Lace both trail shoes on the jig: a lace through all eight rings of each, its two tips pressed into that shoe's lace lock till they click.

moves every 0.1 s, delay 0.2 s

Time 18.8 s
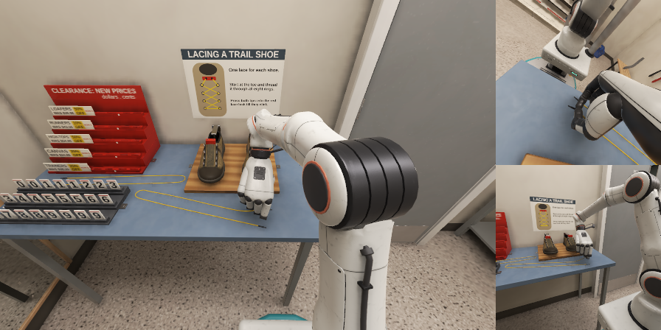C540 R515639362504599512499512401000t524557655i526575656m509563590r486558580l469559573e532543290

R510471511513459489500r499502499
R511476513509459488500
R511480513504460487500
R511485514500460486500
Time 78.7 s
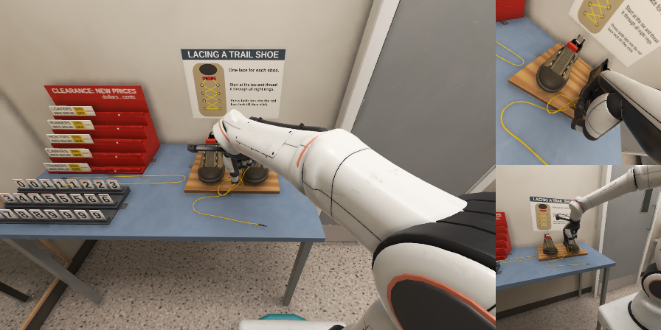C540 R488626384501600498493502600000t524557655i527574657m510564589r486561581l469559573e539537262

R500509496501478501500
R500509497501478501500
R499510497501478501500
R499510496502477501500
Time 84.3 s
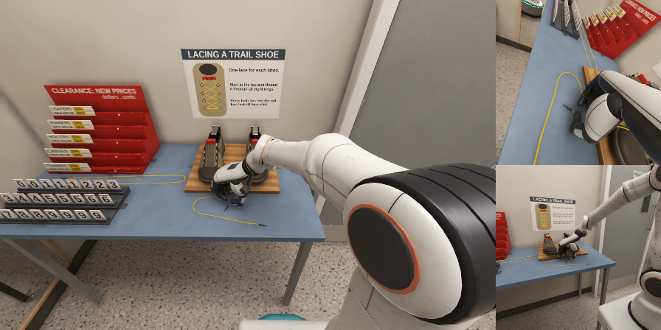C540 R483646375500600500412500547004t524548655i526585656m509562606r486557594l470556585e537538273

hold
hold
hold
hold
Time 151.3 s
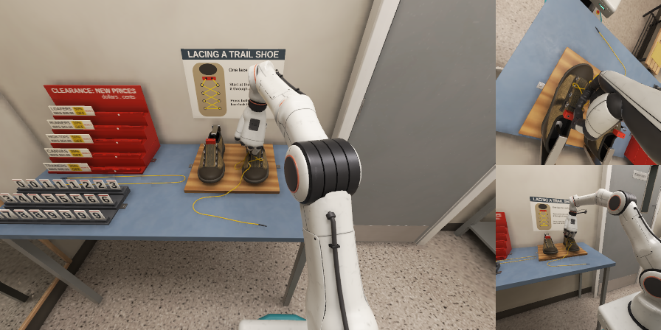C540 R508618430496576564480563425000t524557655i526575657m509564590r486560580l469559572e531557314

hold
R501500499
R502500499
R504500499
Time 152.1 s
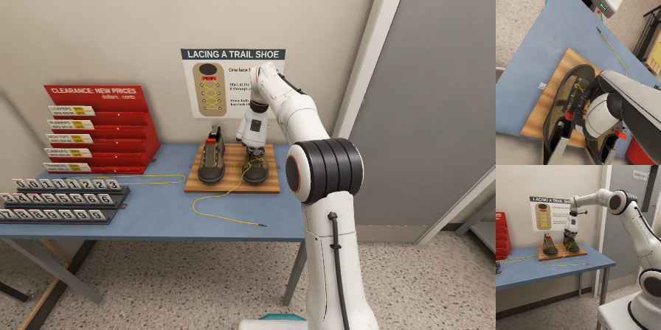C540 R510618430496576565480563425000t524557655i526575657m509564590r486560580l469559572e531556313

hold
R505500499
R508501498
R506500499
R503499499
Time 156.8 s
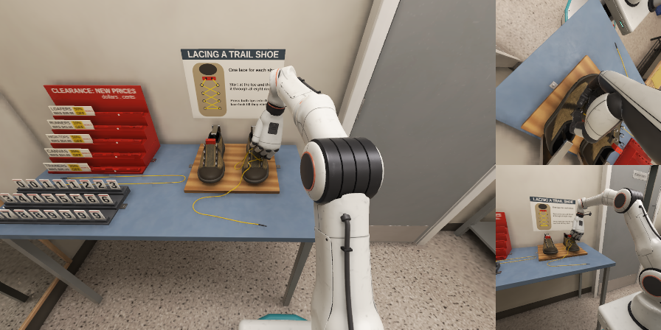C540 R518620430478574564495565424000t524551655i526582657m509562605r486558594l470556584e537554311

Rt500503500i500495500
Rt500504499
Rt500504499
Rt500503498i501496497m500500499r500500499
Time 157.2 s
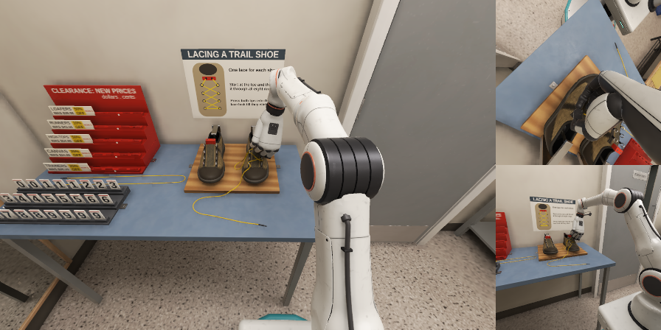C540 R518620430478574564495565424000t525556655i527575658m509562605r486558594l470556584e537554311

Rt501505497i502492496m500500496r500500496l500500496
Rt501508495i502490494m500499495l501501496
Rt501508496m500500495r500500496l501501496
Rt501506497i501494497m500500495r500500496l501501497
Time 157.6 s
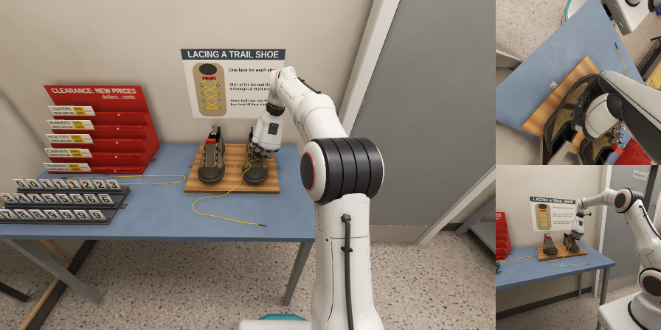C540 R518620430478574564495565424000t525557654i527574657m509562603r486557591l470556582e537554311

R502498499t501503498i501496498m500500496r500500496l500501497
R507498499500500497500m500501497r500501497
R514499500500500494500
R516499500501500493500
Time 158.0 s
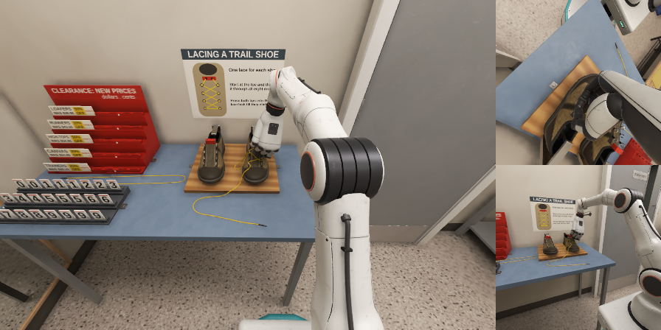C540 R518620430478574564495565424000t524557655i527573657m509561597r486557586l470557578e537554311

R515499500501500494500i500497499m500500501r500501500l501499501
R508498499
hold
R501500499
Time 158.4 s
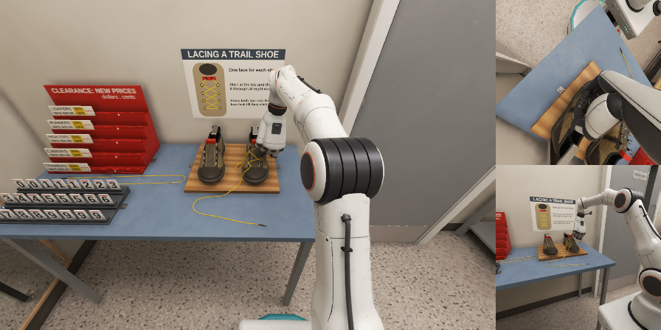C540 R524620431485575565501566424000t524556655i527573657m509562596r486558586l470557578e537554311

hold
hold
hold
R505497488496509502500
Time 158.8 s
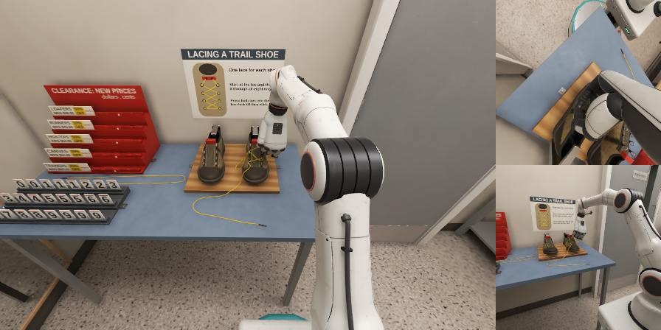C540 R525620431485575565501565424000t524556655i527573657m509562597r486559586l470557578e537554311

R510495477492518506500
R514494470489523508500
R515496468488525509500
R516501470487523508500
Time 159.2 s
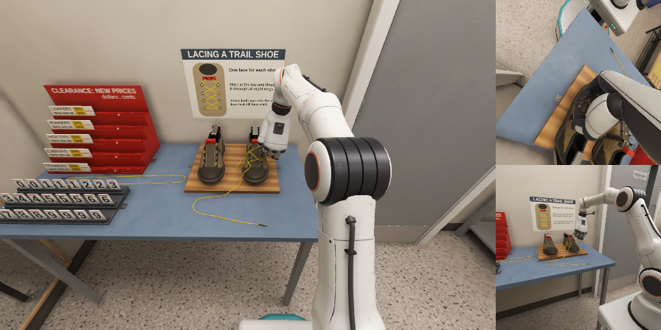C540 R529619422494580559479557421000t524556655i527573657m509562597r486559586l470557578e539552308

R517506475487519506500
R519514480487515505500
R520520482487512505500
R523527482485511505500
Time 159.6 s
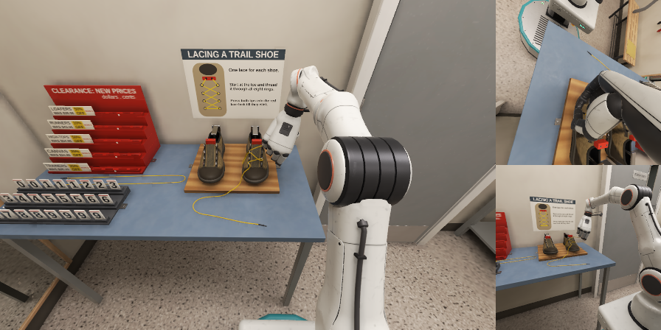C540 R536623411501590545451539422000t524556655i527573657m509562597r486559586l470557578e543551307

R525530482484511504500
R526530482484509503500
R526526481485506502500
R526522480485504501500
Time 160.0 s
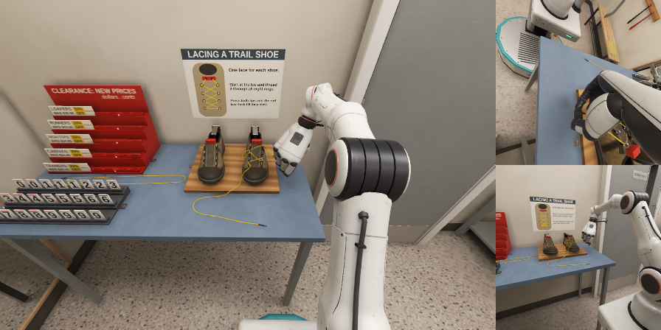C540 R547636402501597523437518425000t524556655i527573657m509562597r486559586l470557578e549557314

R524518481486502501500t502505497i500498499m500500501r499500501
R517515486489500500500
R509514492492500499500
R500515499
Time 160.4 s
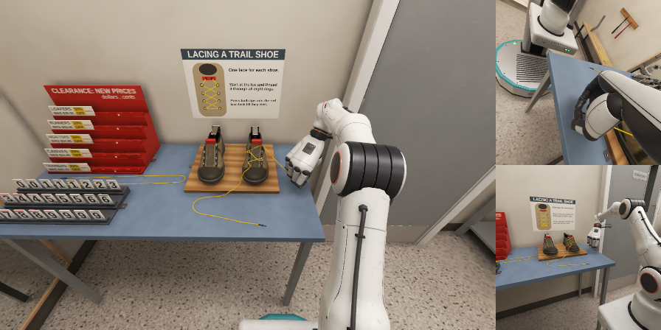C540 R556645393499600504434502425000t524556655i527573657m509562597r486558587l470557578e554563320

R495515504t501506497m500500499r500500499
R495508503t502507497i501497499r500500498l500501499
Rt501506497m500501498r500501498l500501498
Rt501505498i500498500
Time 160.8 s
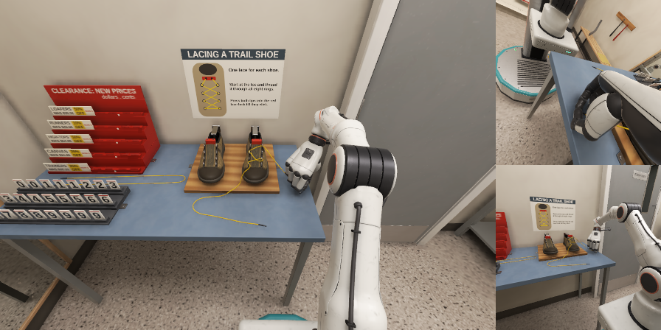C540 R556650394500600500433500426000t525557654i527573656m509562596r486558586l470557578e554566323

Rm499500500r500500501l501500500
hold
Rm500499502l501499501
hold
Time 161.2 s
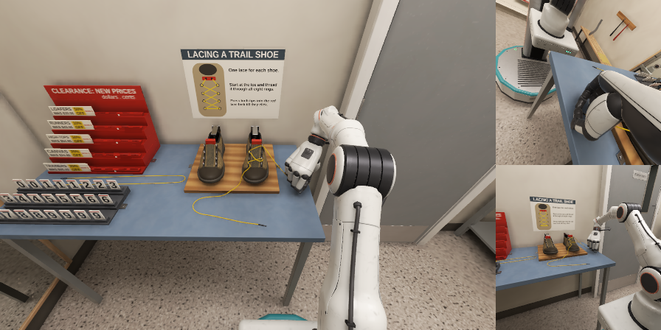C540 R556650394500600500433500426000t525557654i527573656m509562597r486559586l470557578e554566323

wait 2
Rl500500501
Rt500502499i500499500
Rt500499500i500500501l500500499
Ri500501500l500500499
Rt500498500i500502500
Rt500497500i499503500
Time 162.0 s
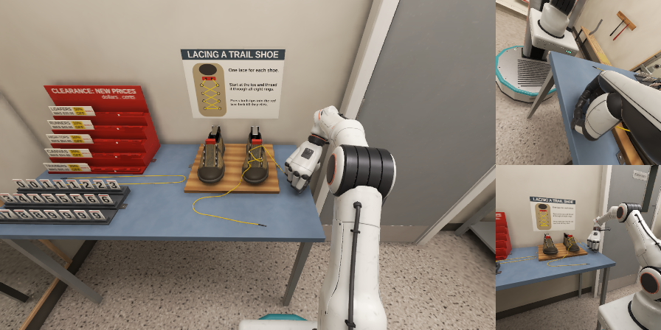C540 R556650394500600500433500426000t525556654i527573656m509562597r486559586l469557578e554566323

Rt500496501i499505501l501500500
R500501499t500490502i498513502m500500503r500500503l501500502
Rt499488502i498515502l501498504
Rt499488502i498513502m500500503r500500503l501499505
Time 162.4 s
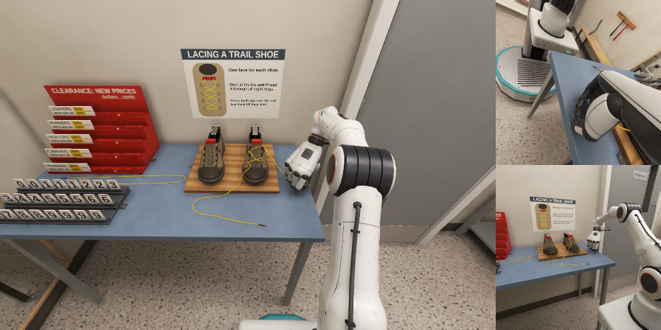C540 R556650394500600500433500426000t525554653i527575655m509562597r486559586l469557578e554566323

Ri498509502m500500503r500500503l501499503
R500497498501499500500t500494501m500500503r500500503l500500502
R498489496503497500500t500503501i499503501m499500504r500499504l500500502
R495483491509494499500t501509498i501496499m499500501r500499501l500501500
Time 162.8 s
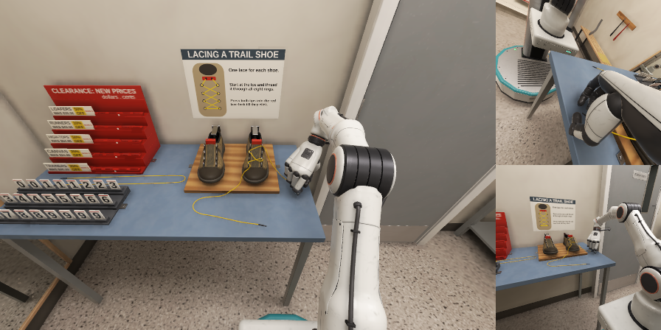C540 R556650394500600500433500425010t524544654i525588655m509562602r486558591l470555583e554566323

R492482484515491497500t501513497i502491497m500500496r500500496l501501497
R491482480518489496500t500499500i500500501m500500499r500499500l501500499
R489482478518487496500t499498501i499498501m500500503r500499502l500500502
R488482477518487497500t500497501i500499500m500500503r500500502l500500502
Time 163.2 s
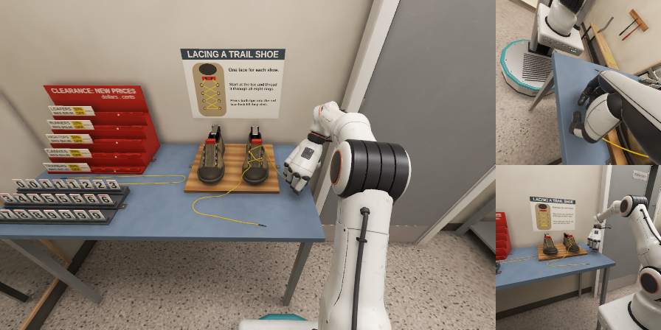C540 R553644390502599517442515420000t525552653i526585655m509562601r486558591l470556582e549552307

R486484476516487497500t500499501i500498500m500501503r500500501l500500502
R482488477511488497500t500501500i500498500m500501501l501500500
R478492478504490498500t500500501i500499501l501500501
R474497478498493499500
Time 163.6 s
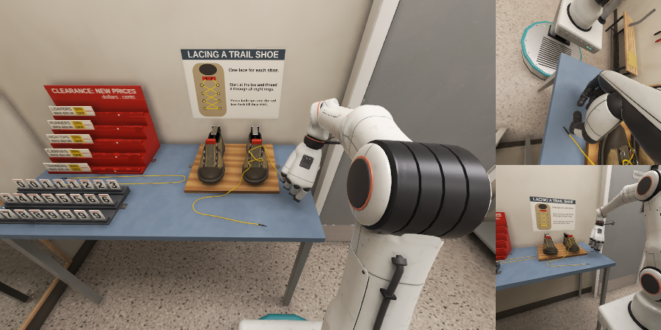C540 R548637382502591542460539417004t525548654i525586656m509562605r486557593l470555584e543540283

R469501477493494499500
R460504473488493498500
R454505470485493498500
R453506469484494498500
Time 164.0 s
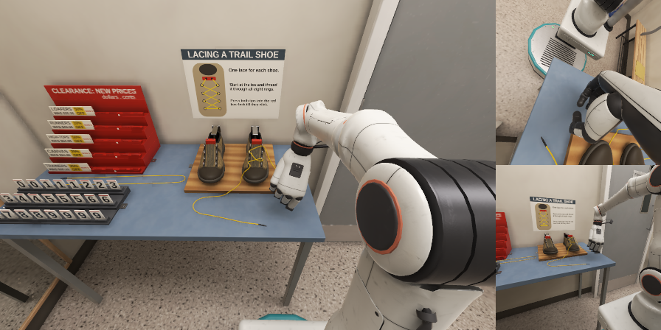C540 R535636372500592539471537412003t525548655i525585657m509562605r486557594l470556585e540539278

R456509471483495499500
R464513476483499500500
R472516480484503501500
R481516485486506502500
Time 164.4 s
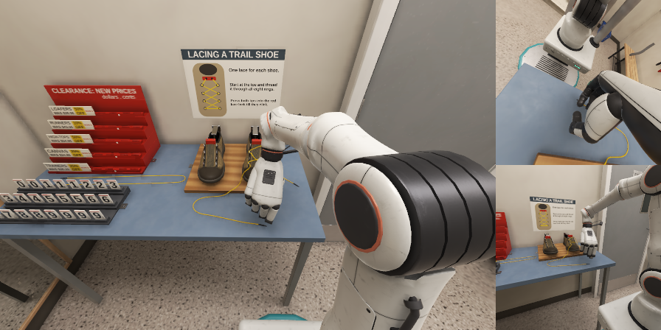C540 R515640358501598517480517403003t525548655i525585657m509562605r486557594l470556585e535541284

R490512491490506502500
R496506496
hold
R501499499
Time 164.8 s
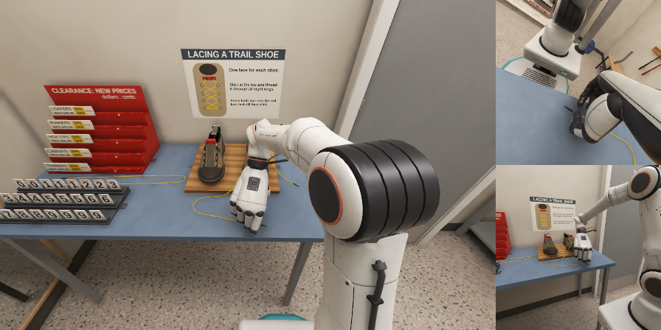C540 R507646351500600500473500404003t525548655i525585657m509562605r486557594l470556585e533543291

R501499499500500500500
hold
hold
hold
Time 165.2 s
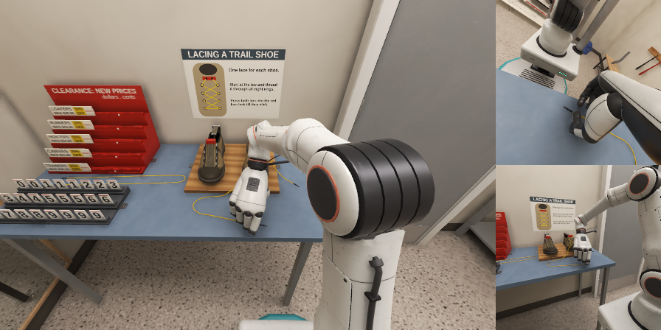C540 R507646351500600500473500404003t525548655i525585657m509562605r486557594l470556585e533543291

hold
hold
hold
hold
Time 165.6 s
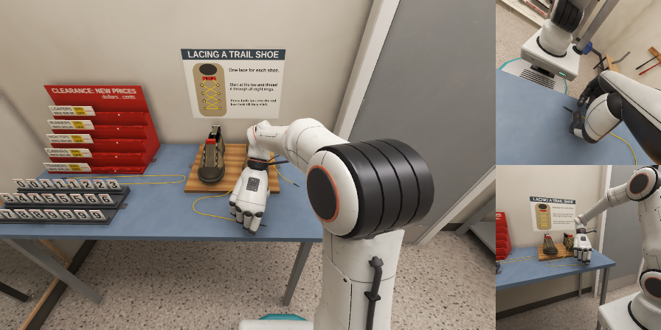C540 R507646351500600500473500404003t525548655i525585657m509562605r486557594l470556585e533543291

hold
hold
hold
hold
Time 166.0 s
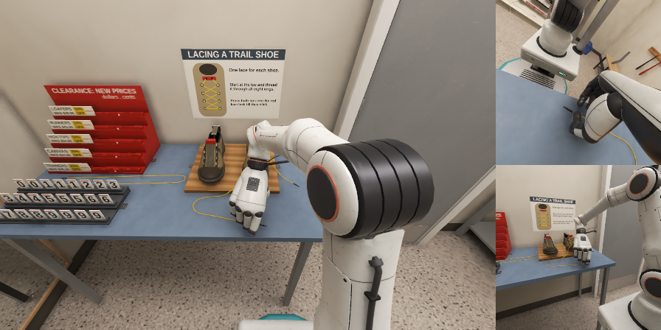C540 R507646351500600500473500404003t525548655i525585657m509562605r486557594l470556585e533543291

hold
hold
R504503501
R508506502
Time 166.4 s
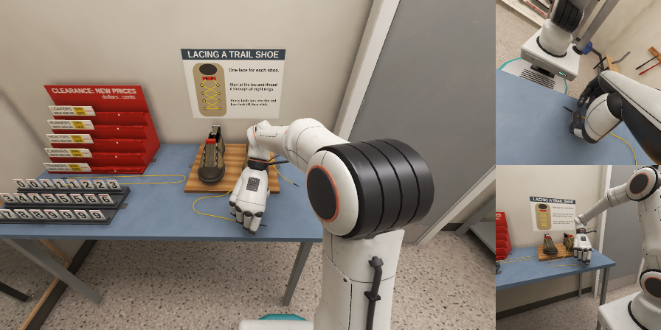C540 R507646351500600500473500404003t525548655i525585657m509562605r486557594l470556585e533543291

R507506501
R503504500
R500505499
R500506499
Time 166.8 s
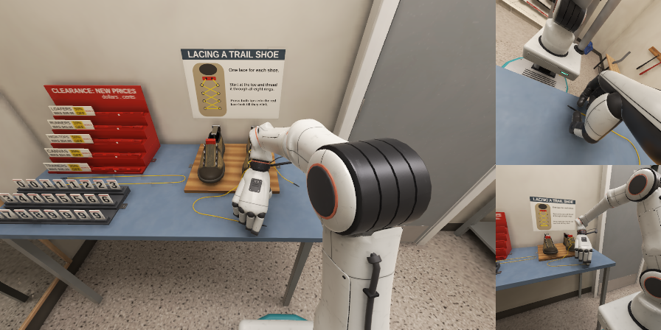C540 R510649352500600500473500404003t525548655i525585657m509562605r486557594l470556585e533544293

hold
hold
Ri499501501
Rt499500500
